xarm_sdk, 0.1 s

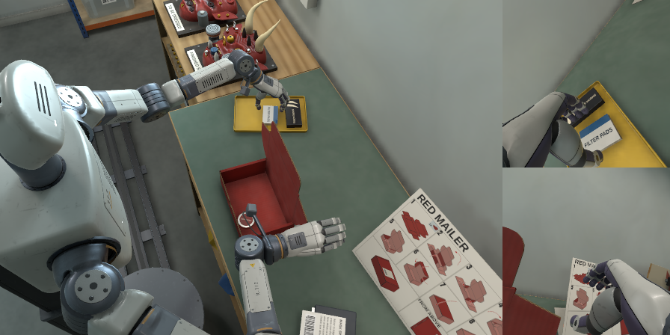R 592 -174 221, 75 16 -65, 66 -32 68, 60, tips 15 9 125, 21 84 125, 4 85 125, -13 85 122, -27 87 109. L 682 372 63, 0 0 -100, -90 43 0, 67, tips 15 -6 124, 21 -88 125, 4 -88 125, -12 -88 122, -28 -90 109. Camera 254 -497 1181, 20 50 -84, 93 -37 0
right.set_servo_cartesian([592.0, -174.1, 221.5, 133.4, -20.2, 84.0])
right.set_gripper_position(531)
right.move_thumb(15.0, 9.3, 124.6)
right.move_index(21.2, 83.9, 125.5)
right.move_middle(4.4, 84.6, 125.1)
right.move_ring(-12.7, 85.0, 121.9)
right.move_little(-27.4, 86.6, 109.0)
left.set_servo_cartesian([682.0, 371.9, 62.7, 179.8, -0.3, -115.3])
left.set_gripper_position(594)
left.move_thumb(14.8, -5.9, 124.1)
left.move_index(20.6, -87.6, 125.2)
left.move_middle(3.7, -88.3, 124.9)
left.move_ring(-12.5, -88.3, 121.8)
left.move_little(-27.7, -90.1, 108.9)

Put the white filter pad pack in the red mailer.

right.set_servo_cartesian([591.7, -174.1, 221.8, 133.5, -20.1, 83.9])
right.set_gripper_position(534)
right.move_thumb(14.8, 9.6, 124.5)
right.move_middle(4.4, 84.8, 125.2)
right.move_ring(-12.7, 85.1, 121.8)
right.move_little(-27.9, 86.9, 109.2)
left.set_servo_cartesian([679.1, 365.9, 39.8, 179.9, -0.2, -115.3])
left.move_thumb(14.9, -5.7, 124.1)
left.move_index(20.6, -87.8, 125.2)
left.move_middle(4.4, -88.0, 125.0)
left.move_ring(-12.4, -87.6, 121.8)
left.move_little(-27.8, -89.6, 108.6)
